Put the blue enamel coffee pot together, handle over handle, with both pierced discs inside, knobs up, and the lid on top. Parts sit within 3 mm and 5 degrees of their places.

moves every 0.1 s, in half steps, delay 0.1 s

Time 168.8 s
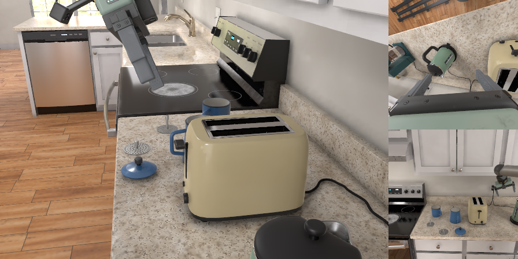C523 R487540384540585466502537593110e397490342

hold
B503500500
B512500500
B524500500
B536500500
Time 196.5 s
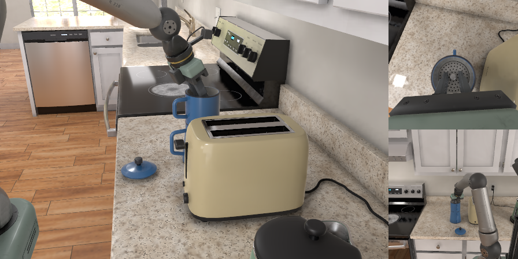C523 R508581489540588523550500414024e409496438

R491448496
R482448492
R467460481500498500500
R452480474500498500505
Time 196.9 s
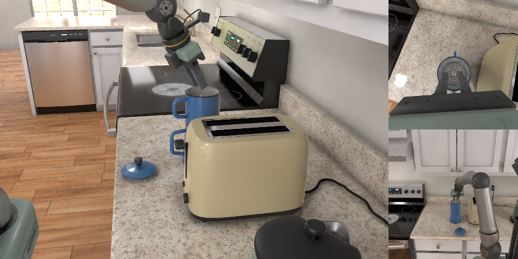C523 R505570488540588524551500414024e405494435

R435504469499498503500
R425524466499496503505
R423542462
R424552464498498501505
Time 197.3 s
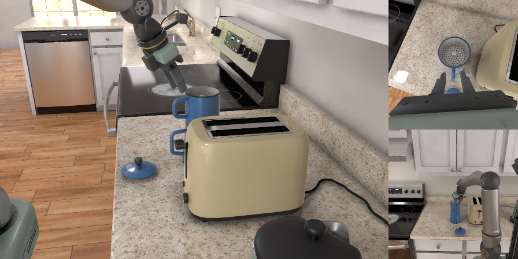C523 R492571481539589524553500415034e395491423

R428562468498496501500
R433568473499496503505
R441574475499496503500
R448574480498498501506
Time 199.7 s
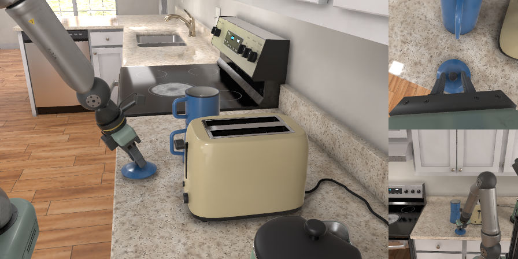C523 R465619470536590525557500418036e399492427

hold
hold
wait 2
R500478500
R501454502
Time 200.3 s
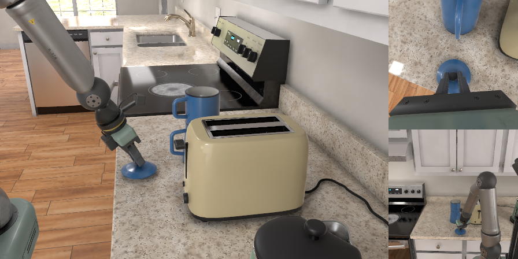C523 R465618470536590525557500418021e399492427

R501430502500502500500
R504414500500504500500
R506400499500504500500
R510396501500504500500
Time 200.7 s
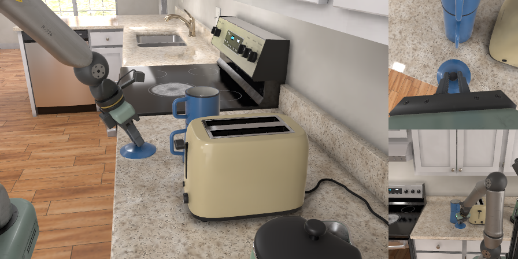C523 R465604470536590525556500417021e390490416

R518396504
R525398509500502500500
R538402516500504500500
R553412521
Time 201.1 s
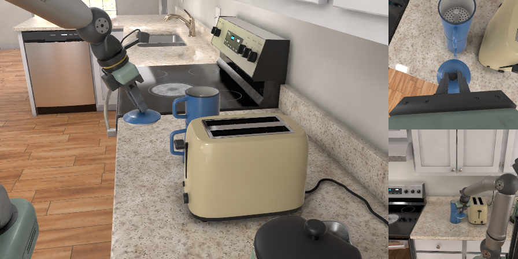C523 R469581471537590524554500416021e384490404

R569428531500502500500
R579442537500504500500
R586460542
R591474542501502497500
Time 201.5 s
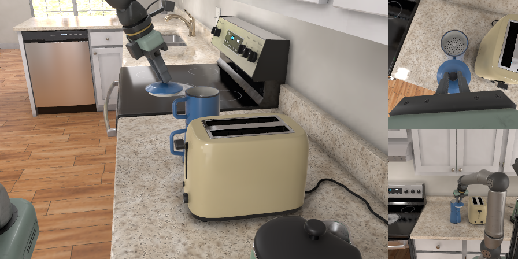C523 R486563478537590522551500414021e389490414

R586486540501502497500
R574494535502504499500e551518564
R558506528e545518546
R544514522
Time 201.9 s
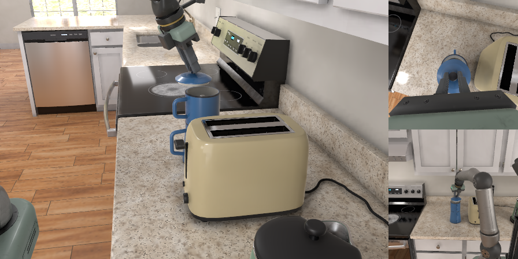C523 R502560486538590522550500413021e400493432

R521518514
R506518503
R500512500
hold
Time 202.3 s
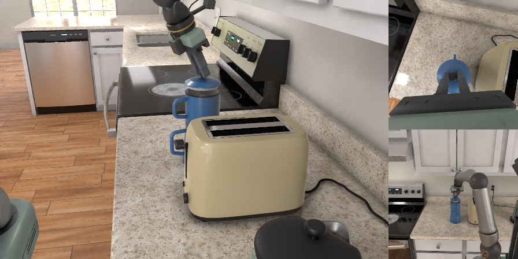C523 R508564489538590522550501413021e406495437

hold
R499498498
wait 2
R501504497
R501510497
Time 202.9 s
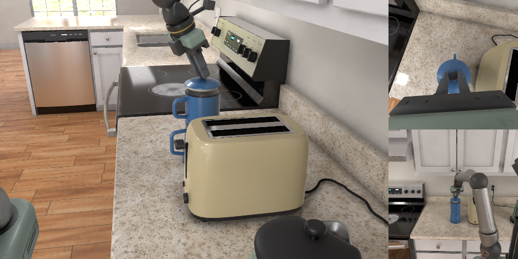C523 R508564489538590522550501413021e405495437

R500518500
R500522500
R500518500
R500510500
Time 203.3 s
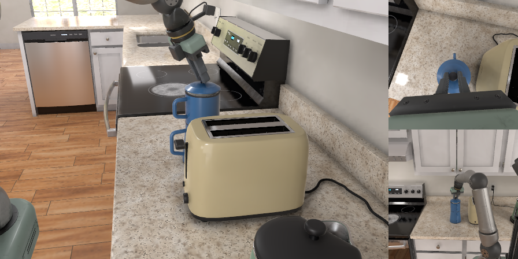C523 R508567489538590522550501413021e406496437

hold
hold
R500502500500500500515
hold
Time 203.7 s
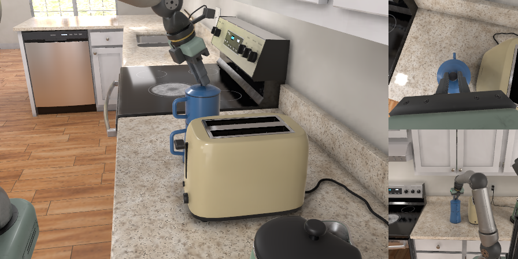C523 R508569489538590522550500413021e406496438

hold
hold
R499490498
R497474499
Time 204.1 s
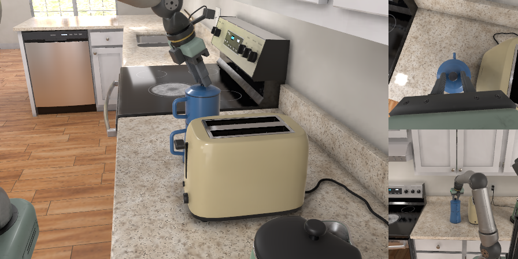C523 R508569489538590522550500413036e406496438

R491462496500500500534
R480456488
R463456479500500500540
R446462468500500500540
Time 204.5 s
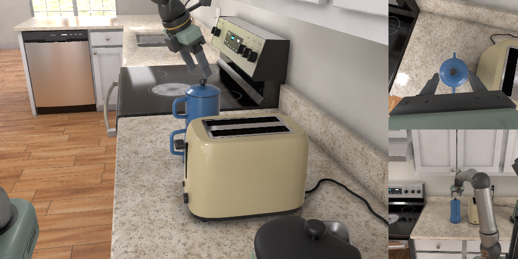C523 R505561487538590522550500413084e403494434

R440472464
R443482467
R453490473
R467494481
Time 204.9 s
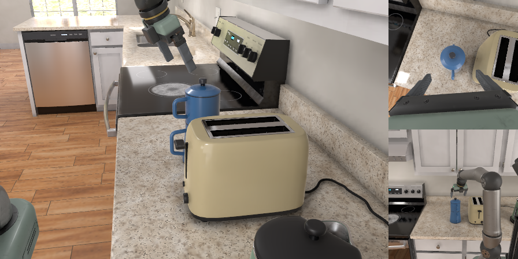C523 R492555479539590522550500413110e394491421

R481498490
R492500498
hold
hold
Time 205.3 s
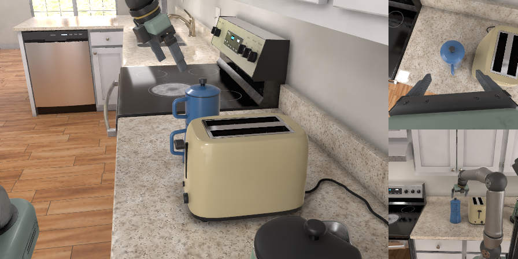C523 R488554478538590522550500413110e390490416

hold
hold
hold
hold
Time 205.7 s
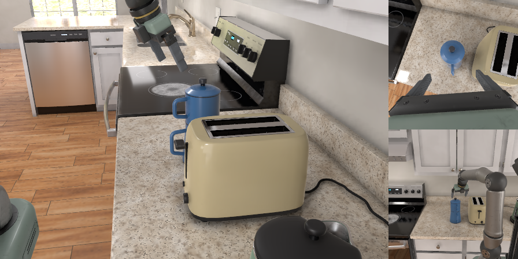C523 R488554478538590522550500413110e390490416

hold
hold
hold
hold
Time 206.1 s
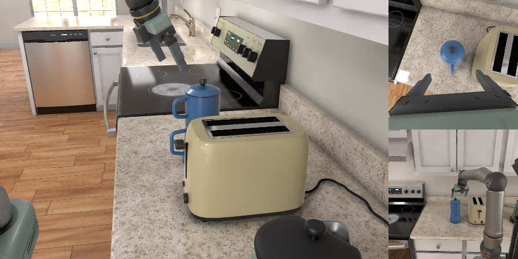C523 R488554478538590522550500413110e390490416

done
